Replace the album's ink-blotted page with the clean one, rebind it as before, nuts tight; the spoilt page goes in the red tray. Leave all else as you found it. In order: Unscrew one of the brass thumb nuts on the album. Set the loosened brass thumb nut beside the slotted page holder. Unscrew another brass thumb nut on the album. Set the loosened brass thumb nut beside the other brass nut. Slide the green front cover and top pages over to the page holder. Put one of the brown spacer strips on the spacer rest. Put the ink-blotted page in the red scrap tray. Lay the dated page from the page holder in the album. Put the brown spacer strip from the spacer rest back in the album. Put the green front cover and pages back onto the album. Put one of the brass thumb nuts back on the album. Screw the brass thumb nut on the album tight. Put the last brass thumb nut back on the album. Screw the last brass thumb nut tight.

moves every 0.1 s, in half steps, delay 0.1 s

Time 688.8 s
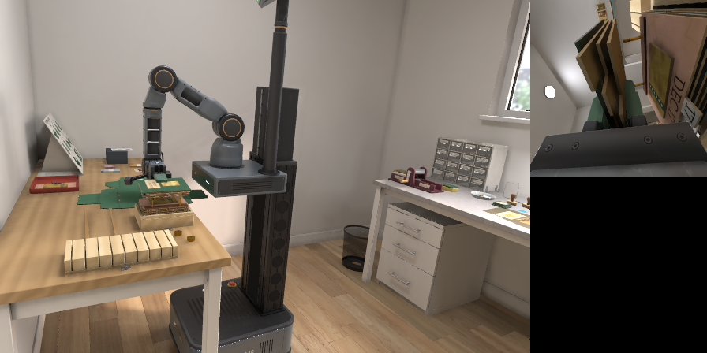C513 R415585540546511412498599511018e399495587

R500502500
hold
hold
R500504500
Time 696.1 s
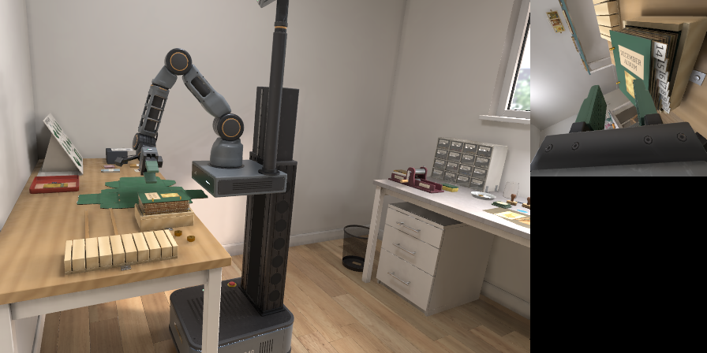C513 R407579544541554427470584546039e419473593

R557504435533484529500
R557504435533484529500
R556504437533484529500
R556504437536484529500
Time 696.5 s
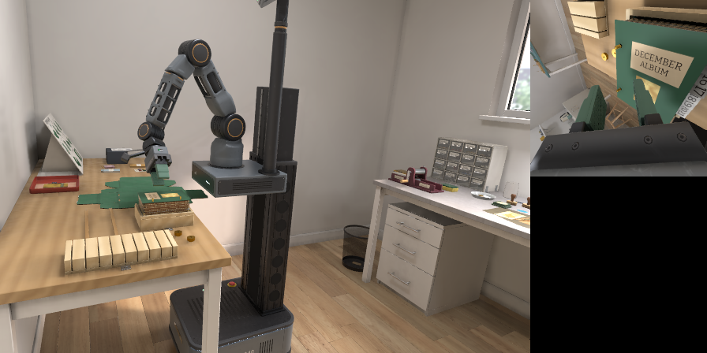C513 R418580531534579449448561559039e434467586

R555504438536484529500
R553506437534484527500
R551516440533484529500
R541542446532486528500
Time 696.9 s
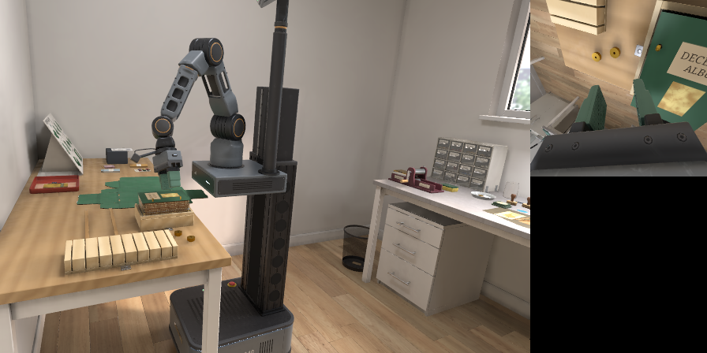C513 R430582517520595475429532563039e444469576

R532570456528488526500
R519590470523490519500
R510596480518492516500
R505582489512494511500
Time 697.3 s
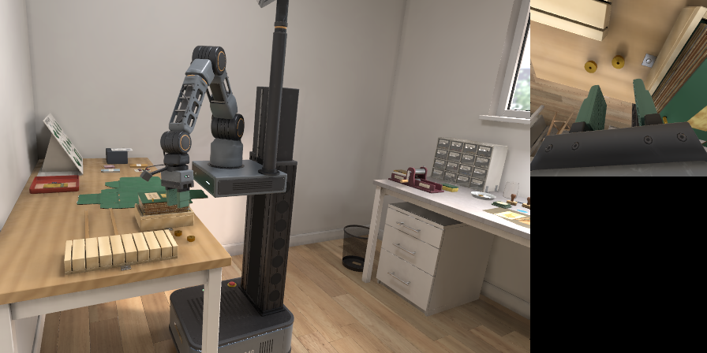C513 R436597509505600495420507560039e447481559

R503560492507496507500
R501532498505498504500
hold
hold
